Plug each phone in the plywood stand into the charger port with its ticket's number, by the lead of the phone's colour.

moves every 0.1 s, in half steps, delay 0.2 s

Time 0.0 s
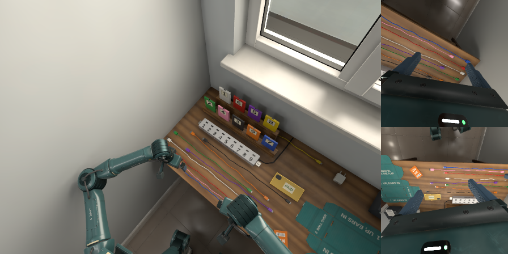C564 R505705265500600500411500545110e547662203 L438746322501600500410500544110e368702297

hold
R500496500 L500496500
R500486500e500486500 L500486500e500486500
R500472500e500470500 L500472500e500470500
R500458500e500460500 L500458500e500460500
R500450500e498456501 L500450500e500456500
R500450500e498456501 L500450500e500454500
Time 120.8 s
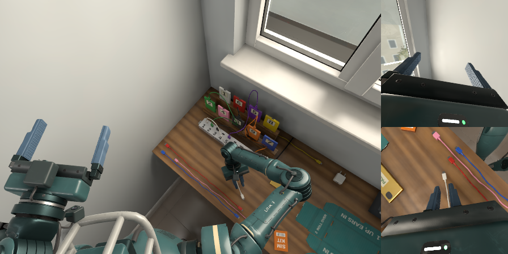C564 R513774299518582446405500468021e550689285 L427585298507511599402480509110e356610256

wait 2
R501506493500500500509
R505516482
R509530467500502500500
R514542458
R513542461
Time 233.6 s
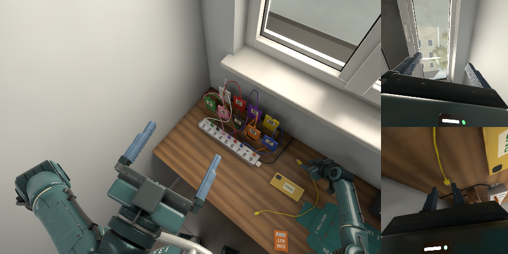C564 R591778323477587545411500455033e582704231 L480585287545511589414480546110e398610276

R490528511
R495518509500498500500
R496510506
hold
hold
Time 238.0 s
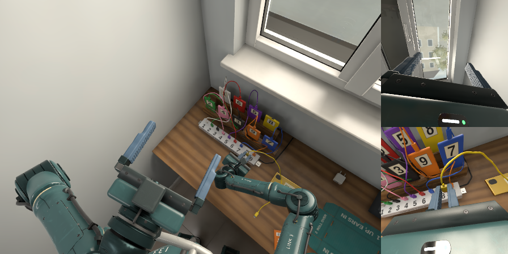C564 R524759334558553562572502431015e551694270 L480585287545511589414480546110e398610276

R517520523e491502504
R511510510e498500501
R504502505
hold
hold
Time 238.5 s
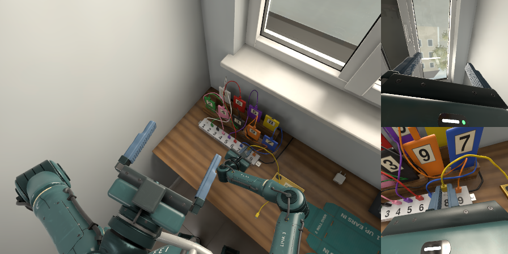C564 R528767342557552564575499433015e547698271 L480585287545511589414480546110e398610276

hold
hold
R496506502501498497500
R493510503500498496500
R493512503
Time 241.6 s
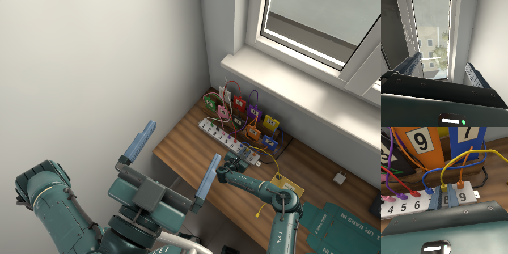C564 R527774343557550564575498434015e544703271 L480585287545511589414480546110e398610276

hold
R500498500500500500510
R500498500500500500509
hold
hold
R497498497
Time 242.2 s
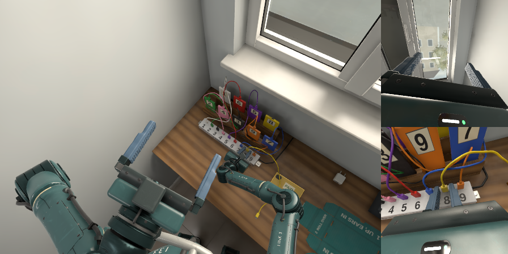C564 R527774343557551564575499434024e544702271 L480585287545511589414480546110e398610276

R491490489
R481478478e504484505
R472464464502502504500e509476505
R471458461504508514500
R477460464505514526500
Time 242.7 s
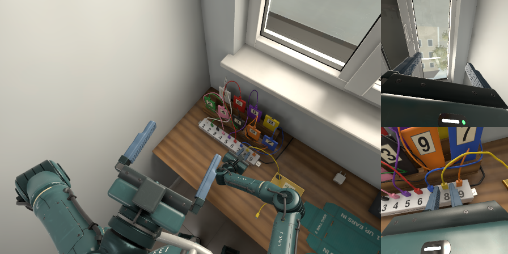C564 R524770340557551564575499434024e545701271 L480585287545511589414480546110e398610276

R481466469509520538500
R486466474510526546500
R487466473509530549497
R492466473509532549500
R494468472508534547500
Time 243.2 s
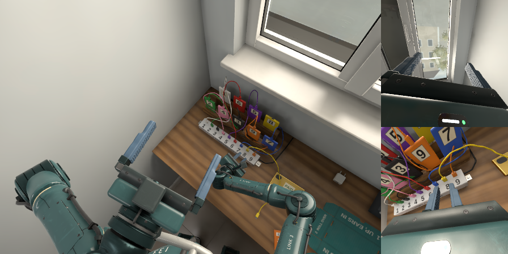C564 R518760331550563559559526423022e552697269 L480585287545511589414480546110e398610276

R496468473506536546500
R498466472503536545500
R502468471503538545500
R505468469502540543500e530498475
R509470467499542540500
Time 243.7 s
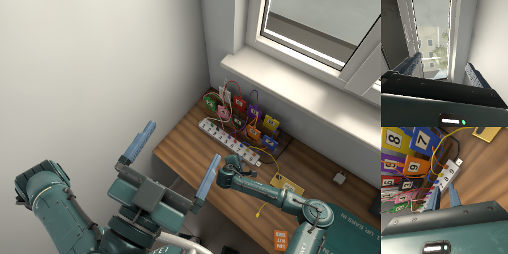C564 R517751323536579549514547413021e562698262 L480585287545511589414480546110e398610276

R512472468496542539500
R514476467496542539500
R516480464495544537500
R520482462493546536500
R523486463491546533500
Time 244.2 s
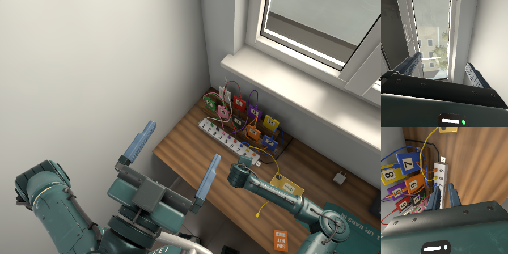C564 R520743314521591537462542418021e570699254 L480585287545511589414480546110e398610276

R524490462488548532500
R524494462488548532500
R526498461486548531500
R526502461484548527500
R524504462481548526500
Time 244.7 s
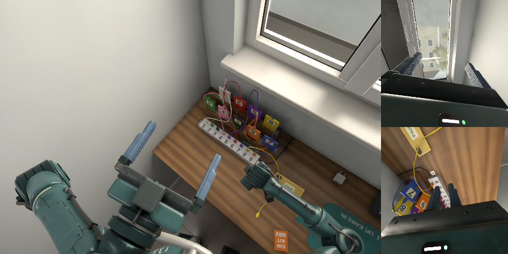C564 R526740303504597522420517442021e578701243 L480585287545511589414480546110e398610276

R524510462480548524500
R525514464478550523500
R523520465477550522500e517498461
R522524468476548520500
R521526468473548519500
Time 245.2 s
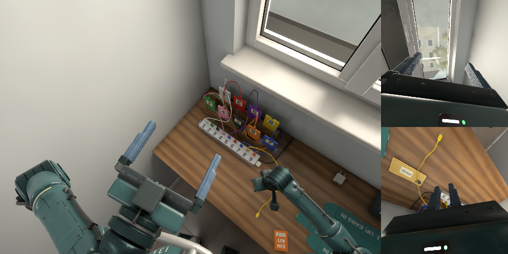C564 R533742293487599506402488485021e583702232 L480585287545511589414480546110e398610276

R518530472470548516500
R515534475469548514500
R513536476468546512500
R510538478467546511500
R509540481465546510500
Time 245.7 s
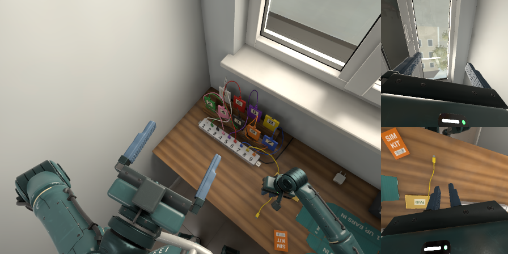C564 R538750285471595489409476534021e585703224 L480585287545511589414480546110e398610276

R506542484464544508500
R504542485463544506500
R501544488465540505500
R501548488469532503500
R500548491478522501500
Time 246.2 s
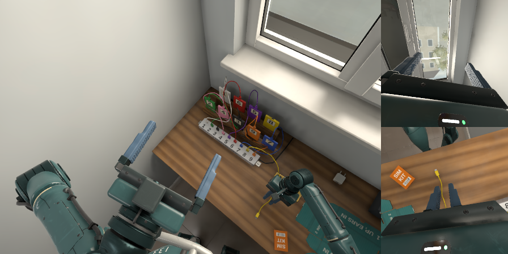C564 R539761280457586474435489575021e584707223 L480585287545511589414480546110e398610276

R500548496488512499500
R499538498
R499524498500500500500
R500510500
R500504500
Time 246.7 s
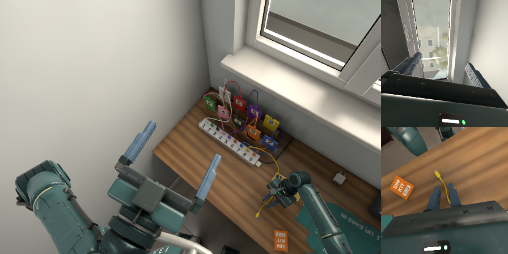C564 R539773279452582469446500584021e581712224 L480585287545511589414480546110e398610276

hold
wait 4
R496504495500496500509
R491508489500492500500
R485512483500482500500
R481516478500472500500
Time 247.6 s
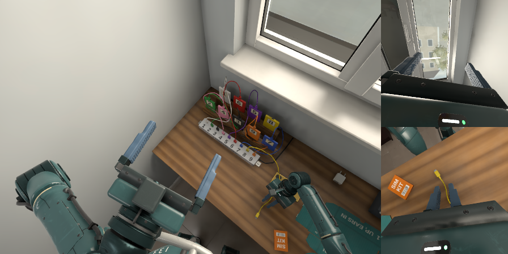C564 R539774278452582468445500583022e581713224 L480585287545511589414480546110e398610276

R477522473500464500500
R477526469500460500500
R478524472500464500500
R484520479500474500500
R485520481500486500500e495502504
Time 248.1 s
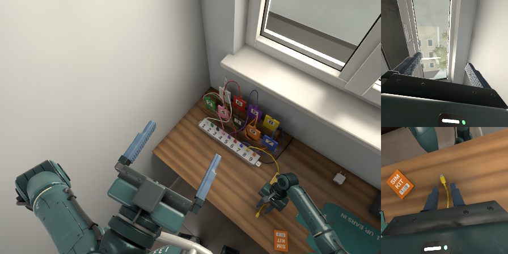C564 R534779272462582457425500566030e578716227 L480585287545511589414480546110e398610276

R487522482500494500500
R492516488
R495510494
R497504497
R497502499500500500470
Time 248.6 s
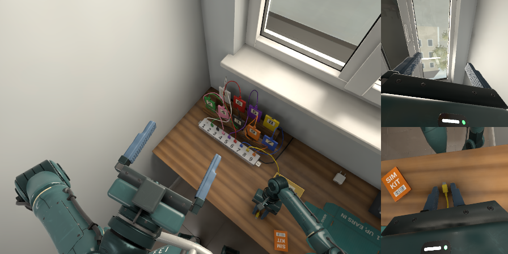C564 R530785267468582452417500555030e576718227 L480585287545511589414480546110e398610276

hold
R497502499
hold
hold
hold
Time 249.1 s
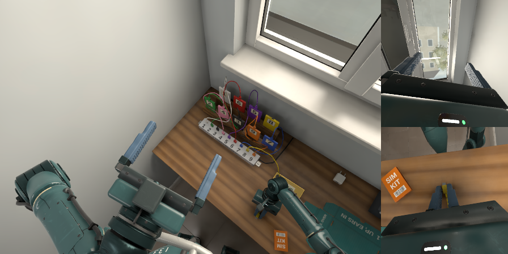C564 R530785266469582452416500555012e576718227 L480585287545511589414480546110e398610276

hold
hold
R500490500
R498474501
R500450504504502498500
R500428509506502495500
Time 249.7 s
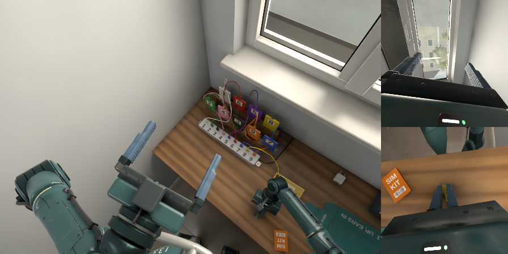C564 R530783266468582452417500555011e576717227 L480585287545511589414480546110e398610276

R498414514516502486500
R493408523527502477500
R489402538537502470500
R483398554542504467500
R481406573544504466500
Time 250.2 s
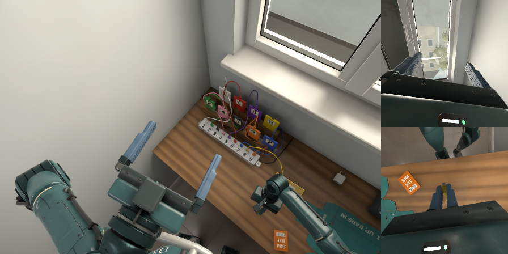C564 R529762271479592467418502557011e581710226 L480585287545511589414480546110e398610276

R482416590544504466500e483456578
R491428605545504464500e479442584
R501438616545504464500e474440578
R512450622546504466500e470456564
R525458625546504466500e469470552
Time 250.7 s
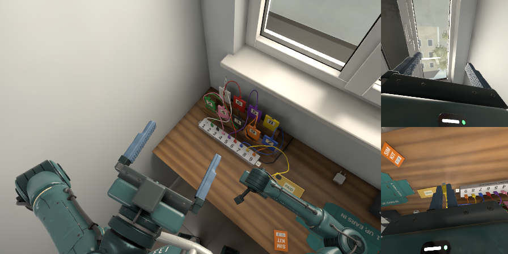C564 R525739295511599508421504561011e579699243 L480585287545511589414480546110e398610276

R534464627548504465500e469480543
R541470627548504465500e472484535
R548478623545504464500e474492530
R554486616542504467500
R558494612534502473500
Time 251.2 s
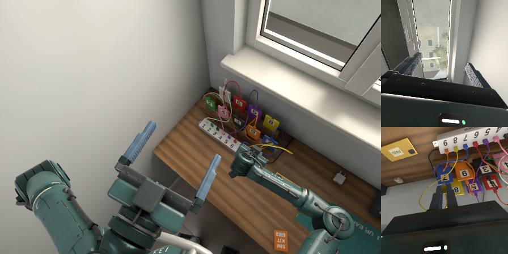C564 R532729325539581543424502565011e570690257 L480585287545511589414480546110e398610276

R559504605524500480500
R561514593513500490500
R557522581
R548522561
R536520541
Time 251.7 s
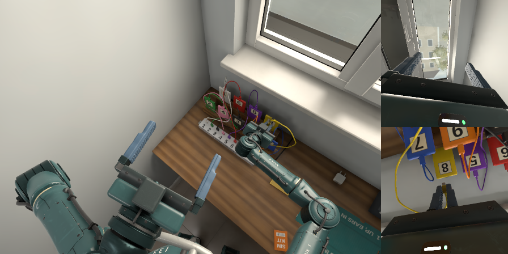C564 R548728357556556561426500567011e563691263 L480585287545511589414480546110e398610276

R523516520
R513510509
hold
hold
R500502500
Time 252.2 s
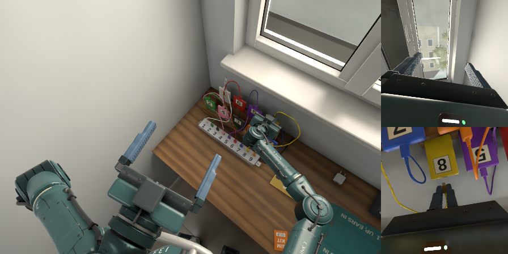C564 R555731365556556561426501567011e560693265 L480585287545511589414480546110e398610276

hold
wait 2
R495506504499500498500
R492510506501500497500
R494512505
R498512501
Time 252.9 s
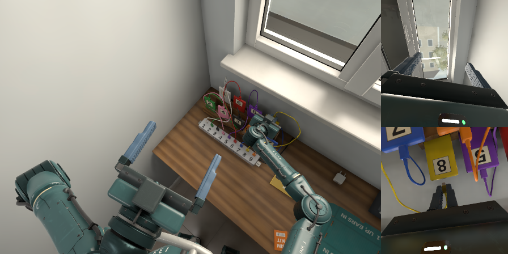C564 R554732366556556561426501567011e559693266 L480585287545511589414480546110e398610276

R500510500
R500508500
R500506500498500501500
R500508500
R502514499
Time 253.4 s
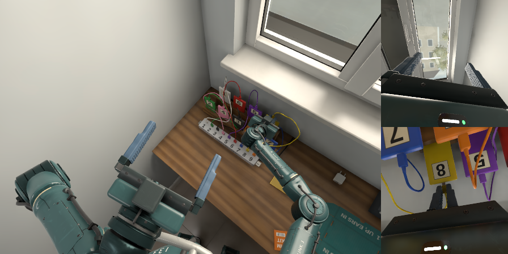C564 R554734366556556561426501567011e558694266 L480585287545511589414480546110e398610276

R502520499496500502500
hold
hold
R502518499
Re500496500
hold
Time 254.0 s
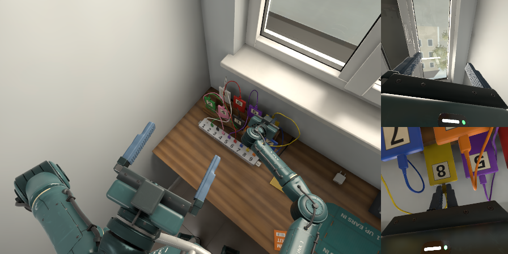C564 R554735366556556561426501567011e557695266 L480585287545510589414480546110e398610276

hold
R502522499495500504500
R502528499
R502536499494500505500
R502540499492500506500
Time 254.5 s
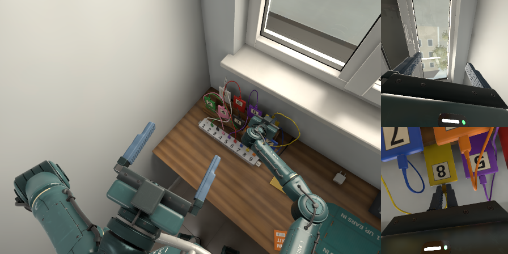C564 R554735366556556561426501567011e557694267 L480585287545510589414480546110e398610276

R502540499490500507500
hold
R501526497495500503500
R501518497496500502500
R502510499498500501500
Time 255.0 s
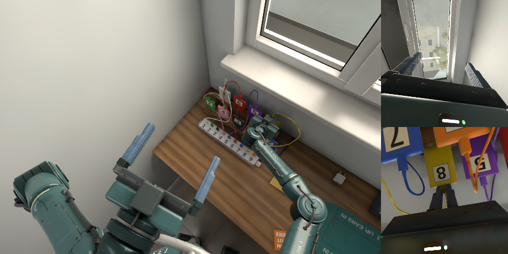C564 R554736366556557561426501567011e557694267 L479585286545510589414480546110e398610276

R502502499499500498500
R502500499
R502498499
hold
hold
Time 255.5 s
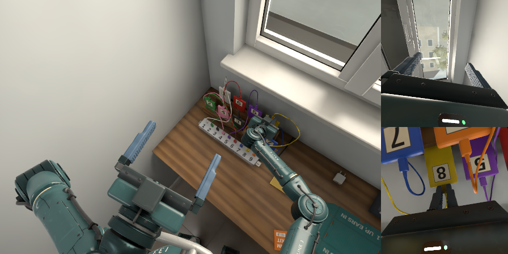C564 R554736366556556561426501567011e557695266 L480585287545511589414480546110e398610276

hold
hold
R500500500500500500510
hold
hold
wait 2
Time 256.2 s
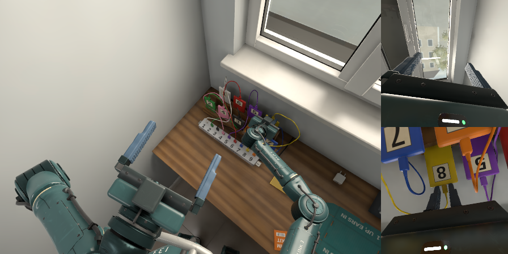C564 R554736366556556561426501567021e558694266 L480585287545511589414480546110e398610276

R493496494
R484490485
R471482470
R455478455
R435480440e509494496
R415488431e497498503
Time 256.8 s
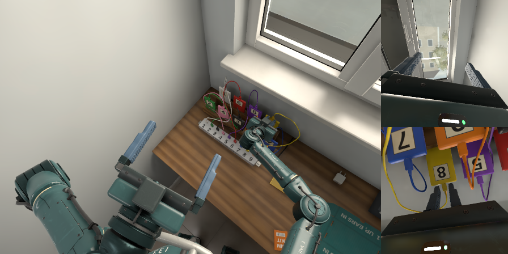C564 R551734362556556561426501567021e559694265 L480585287545511589414480546110e398610276

R402500431e483508510
R397510433
R394520437
R394526441
R405526451
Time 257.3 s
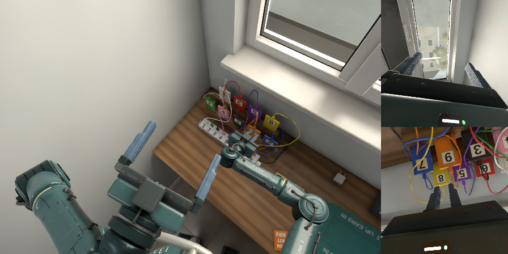C564 R528731345556556561425501567021e557696266 L480585287545511589414480546110e398610276

R420524460e447520518
R441522472
R461514483
R478510490
R489504494
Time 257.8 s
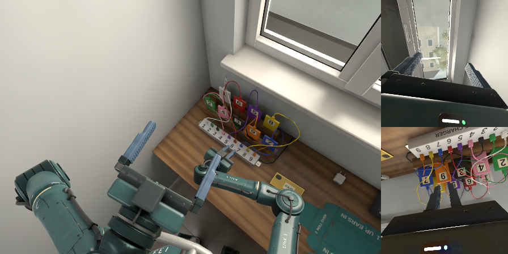C564 R505737333556556561426501567021e543702271 L480585287545511589414480546110e398610276

R495502498
hold
hold
hold
hold
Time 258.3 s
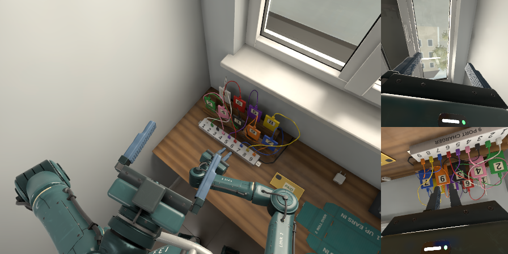C564 R501739331556556561426501567021e541704272 L480585287545511589414480546110e398610276

hold
hold
hold
hold
hold
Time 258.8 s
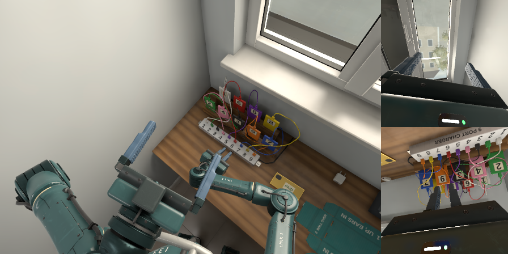C564 R501739331556556561426501567021e541704272 L480585287545511589414480546110e398610276

hold
hold
hold
hold
hold
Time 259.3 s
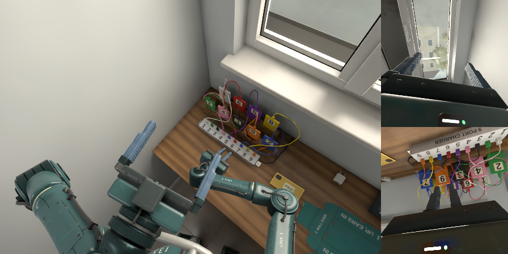C564 R501739331556556561426501567021e541704272 L480585287545511589414480546110e398610276

done
